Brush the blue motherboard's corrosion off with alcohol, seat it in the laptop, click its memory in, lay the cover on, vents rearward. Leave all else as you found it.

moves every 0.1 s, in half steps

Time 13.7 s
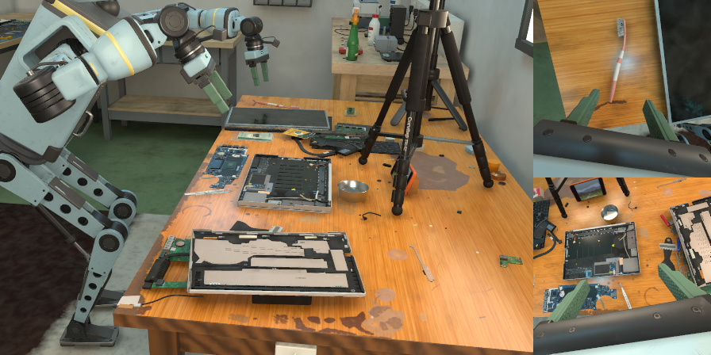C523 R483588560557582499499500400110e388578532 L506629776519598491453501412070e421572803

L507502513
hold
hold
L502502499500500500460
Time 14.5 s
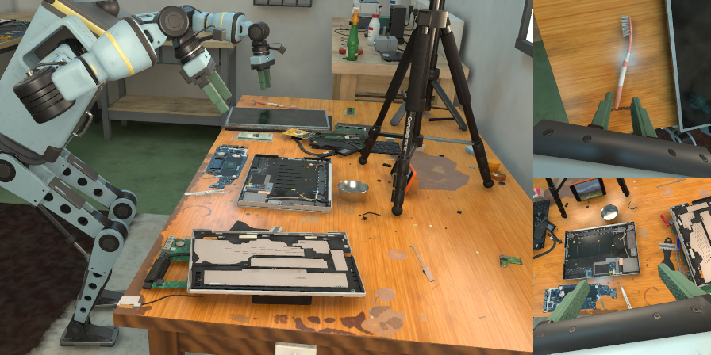C523 R483588560557582499499500400110e388578532 L510636777513599494452501412025e428574797

L530576490506498515500
L518562494504500509500
L507540500
L503522500503500500500
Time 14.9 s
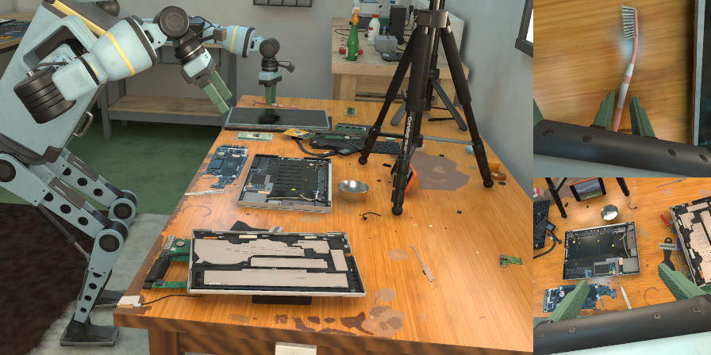C523 R483588560557582499499500400110e388578532 L514650775504600497452499412025e436581786

hold
hold
L500500500
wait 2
L500504500
L500506500
L500500500
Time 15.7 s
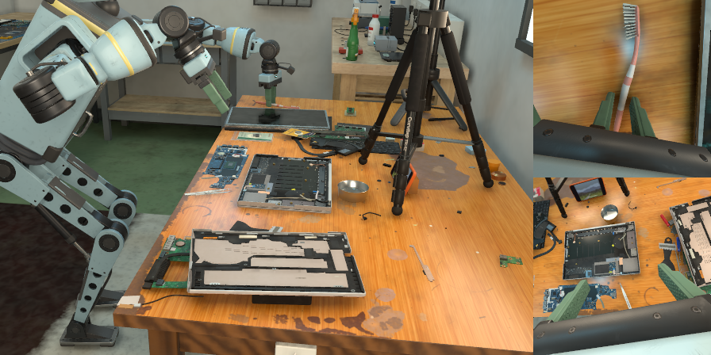C523 R483588560557582499499500400110e388578532 L514651775504600498452500412025e436582786

hold
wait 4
L500500500500500500474
hold
hold
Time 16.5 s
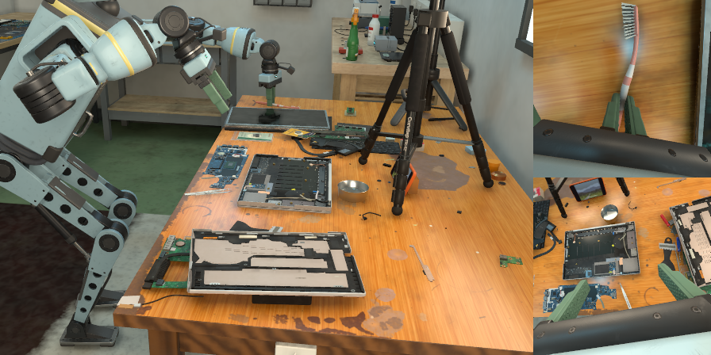C523 R483588560557582499499500400110e388578532 L514651775504600498452500412009e436582786

hold
hold
hold
L500488500
L499472498
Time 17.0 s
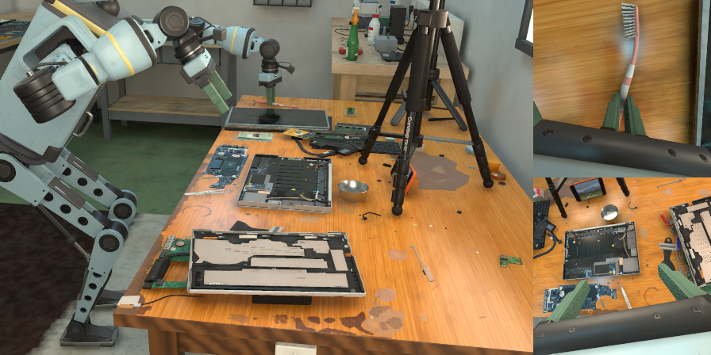C523 R483588560557582499499500400110e388578532 L514649775505600498452500412009e436581786

L501450494497498500500
L501438484496496498500
L502440459494488495500
L506454429490480493500
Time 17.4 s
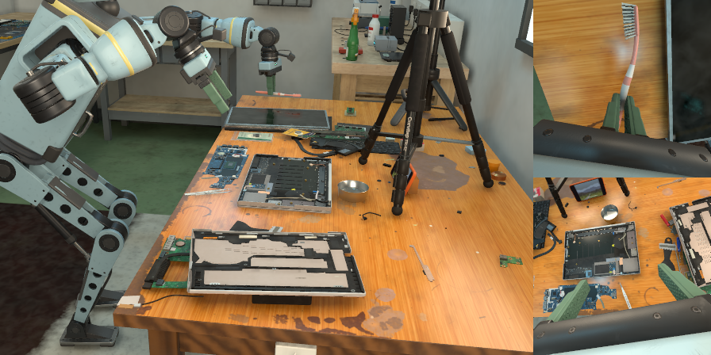C523 R483588560557582499499500400110e388578532 L515637769508600494458498409009e435576788

L509468397483474490500e502484496
L511480376479468488500e507490490
L511486366476466488500e511496485
L510486364475464489500e515498479
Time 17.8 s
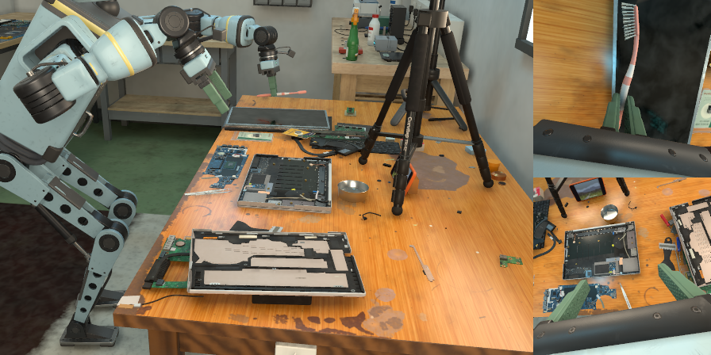C523 R483588560557582499499500400110e388578532 L517633742519597482480486403009e437574786

Re500500497 L510486367475464489500e516496474
L511486366473466490500e518500467
Re497492500 L511484366471468491500e522502462
L510488367470468492500e524502455
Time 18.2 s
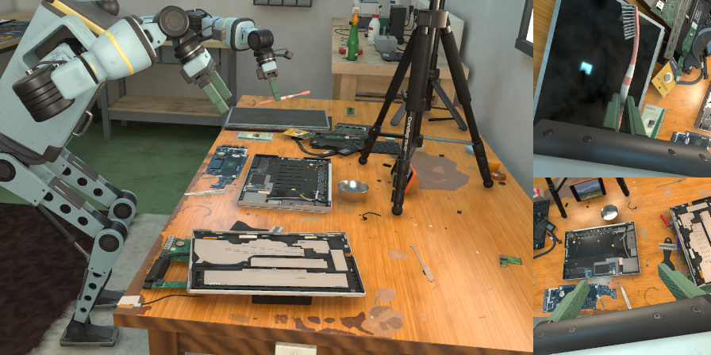C523 R483589560557582499499500400110e388577532 L519630713531590470503468405009e441574778

Re504504502 L510486367470468492500
L511480369468468493500
L511484369468470496500
L511482366466470497500e524506428
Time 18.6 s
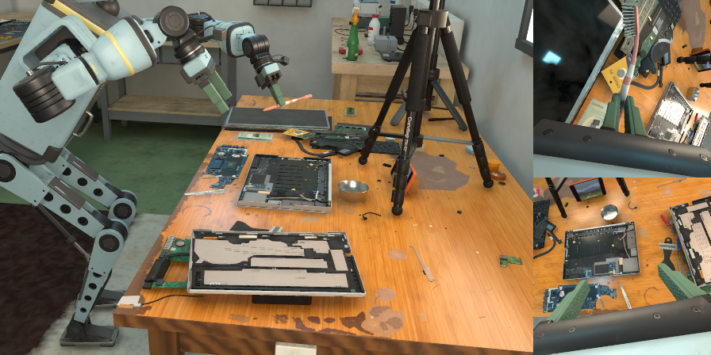C523 R483588560557582499499500400110e388578532 L521626684542581458523446419009e446575766

L510486367466472497500e520506426
L509484370466472497500e518510420
L509484370464474499500e515518415
L510482371463476500500e510520411
